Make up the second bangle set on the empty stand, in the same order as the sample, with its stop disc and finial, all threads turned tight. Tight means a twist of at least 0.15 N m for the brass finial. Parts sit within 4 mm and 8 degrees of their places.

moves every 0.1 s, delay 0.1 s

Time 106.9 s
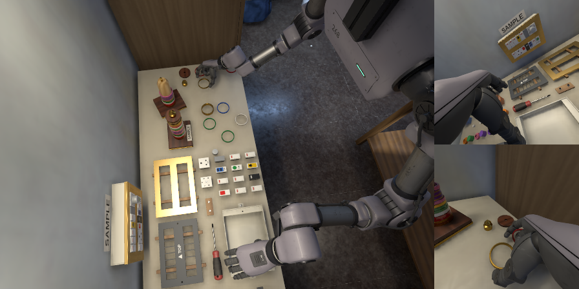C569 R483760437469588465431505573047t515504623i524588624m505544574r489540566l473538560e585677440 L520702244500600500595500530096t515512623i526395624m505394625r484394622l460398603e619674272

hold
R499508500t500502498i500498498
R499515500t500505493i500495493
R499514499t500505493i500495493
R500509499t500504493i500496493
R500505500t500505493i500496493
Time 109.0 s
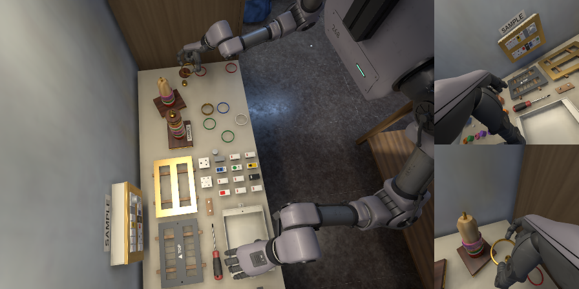C569 R466720425475588459419505558031t515515613i524578613m505544567r488541560l473539554e578674448 L520702244500600500595500530096t515512623i526395624m505394625r484394622l460398603e619674272

R462471476499488501500t502513497i499488496r500501498l500500499
R460479474499488501500t502514497i499487496m500501498
R463489476499489500500t502515497i499486496l500501499
R470498480499491500500
R480502488500494501500i499485495m500500499r500501498l500501499
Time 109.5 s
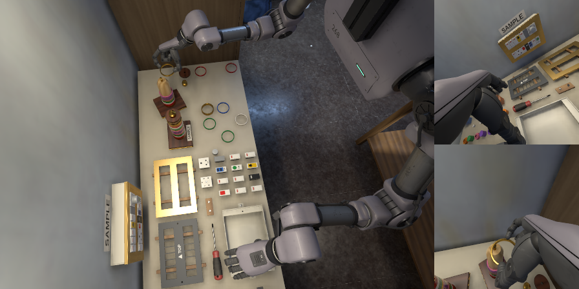C569 R449706412483587453409505542032t514515613i524578613m505544565r488542558l472539553e557677439 L520702244500600500595500530096t515512623i526395624m505394625r484394622l460398603e619674272

R489502493500496501500
R495501497
hold
hold
hold
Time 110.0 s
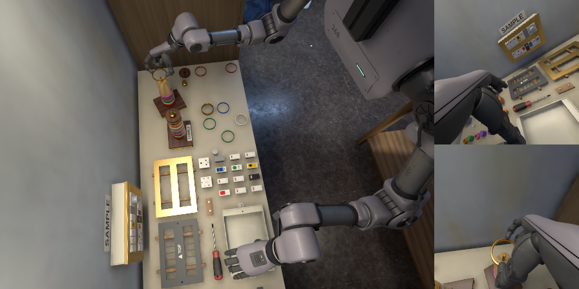C569 R441707407487587452406505533032t514515613i524578613m505545563r488543556l472540552e551677435 L520702244500600500595500530096t515512623i526395624m505394625r484394622l460398603e619674272

hold
R500509501496500499500
R500519502491500498500
R501526502491500499500t504515497m500500499l500500499
R501529501493500499500
R500532500496500499500
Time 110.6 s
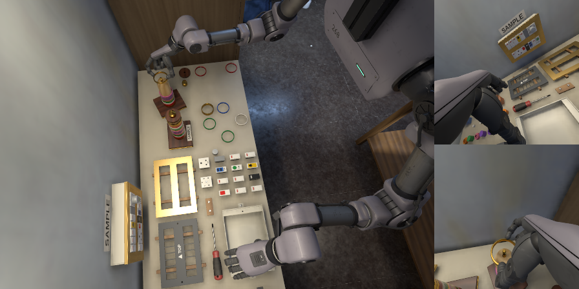C569 R441713407489582444406509533032t515515613i524578613m505545563r488543556l472540551e552676437 L520702244500600500595500530096t515512623i526395624m505394625r484394622l460398603e619674272

R500533500
R500531500
R500529500
R500523500
R500516500
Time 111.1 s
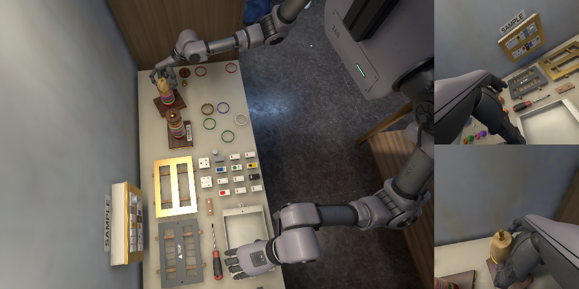C569 R441730407490580441406512532032t516514613i524578613m505545563r488543556l472540551e551677433 L520702244500600500595500530096t515512623i526395624m505394625r484394622l460398603e619674272

R500508500
hold
R500500500
hold
Rt501512498i499489497
R500498500t501504499i500496499
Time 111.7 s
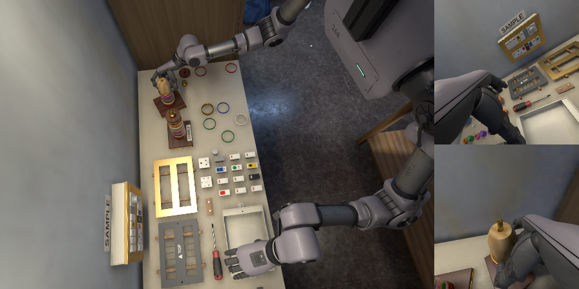C569 R441734407490580441406512532032t516514613i524578613m505545563r488543556l472540551e550678432 L520702244500600500595500530096t515512623i526395624m505394625r484394622l460398603e619674272

R500497501t500500501i500500501
R500496502t500499501i500501501
R501495504t500498502i500501502
R503495511t500498503i500502503
R507495520t500495506i500505506m500499504r500498504l500499503
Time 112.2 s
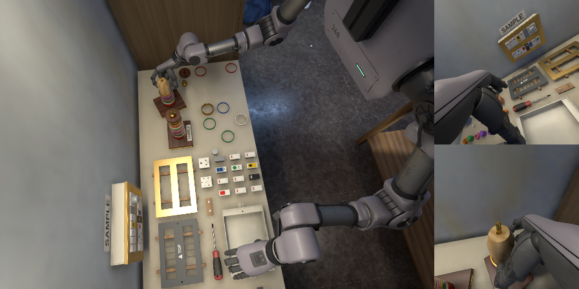C569 R442732408490580441406512532034t516513614i524579615m505545563r488543556l472540551e551677433 L520702244500600500595500530096t515512623i526395624m505394625r484394622l460398603e619674272

R518495527500497501500t500494508i501507509m500498507r500497506l501498505
R530495527501493501500t500495506i501506507m500498507r500497507l501498506
R542499514502489501500t500497503i500503503m500500506r500499506l500499505
R547504494502486501500t500498501i500501500m500501505
R549509479502484501500l500500502
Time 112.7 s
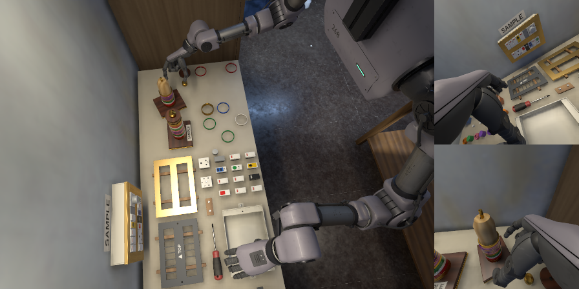C569 R456731419495582442403509521044t515506623i524588625m505543571r489540564l473538558e560673449 L520702244500600500595500530096t515512623i526395624m505394625r484394622l460398603e619674272

R546512471502484501500r500500501
R541514466502485501500
R539516463502485501500
R536516461502485501500
R535517460502486501500
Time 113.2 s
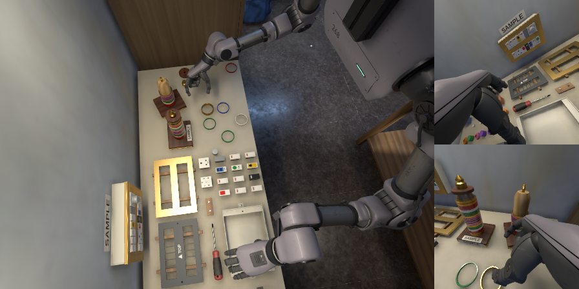C569 R480738403509584447400507494046t515505623i524588624m505544574r489540566l473538559e577675446 L520702244500600500595500530096t515512623i526395624m505394625r484394622l460398603e619674272

R533517458502486501500
R531518458502487501500
R529518458502487501500
R529519457502487501500
R529518456502487501500
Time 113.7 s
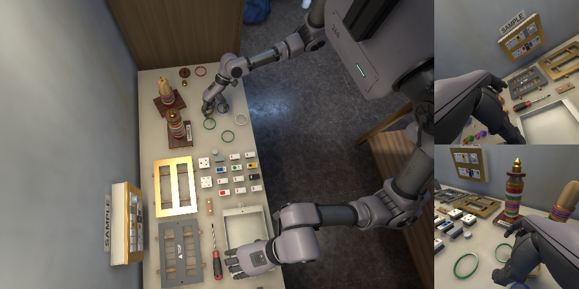C569 R498748382519587454405505470046t515505623i524588624m505544574r489540566l473538559e587679428 L520702244500600500595500530096t515512623i526395624m505394625r484394622l460398603e619674272

R527518458502488501500
R520518467502491501500
R514518478501494500500
R507515490501497500500
R503512496
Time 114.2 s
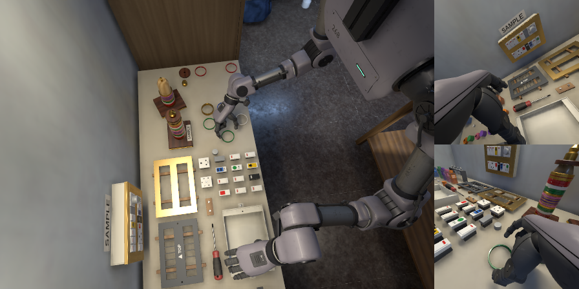C569 R510757366524588460411504455046t515505623i524588624m505544574r489540566l473538559e592680410 L520702244500600500595500530096t515512623i526395624m505394625r484394622l460398603e619674272

hold
R500502500
hold
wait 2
R499508500t500503495i500497495
R499516499t500506491i500495493
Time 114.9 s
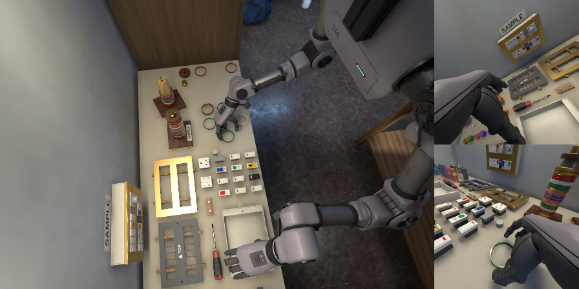C569 R511760365525588460411504454046t515505623i524588624m505544574r489540566l473538559e591680409 L520702244500600500595500530096t515512623i526395624m505394625r484394622l460398603e619674272

R499515498t500506491i500496493
R499509499t500504493i500496493
R500504500t500503495i500496495
R500502500500499500500t500508499i499491499m500500499r500500499
R500499500t500505502i500496502m500500498r500500498l500500499
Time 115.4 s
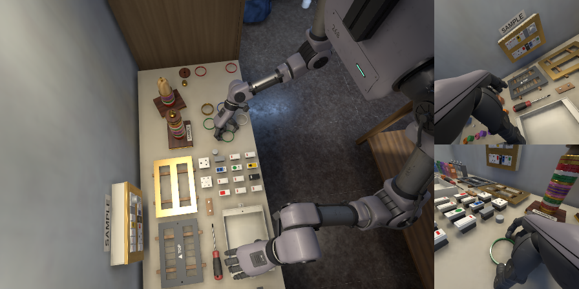C569 R510766364525588460411504454035t516512612i524581613m505544574r489540566l473538559e587681408 L520702244500600500595500530096t515512623i526395624m505394625r484394622l460398603e619674272

R500496500t500505499i500495499l500500498
R501489500m500500498r500501498
R499479500500501500500t500504497i500496497
R491469506500503500500t501505499i500495498m500500498l500500499
R482463513499506499500t501506499i500494498m500500498r500500499
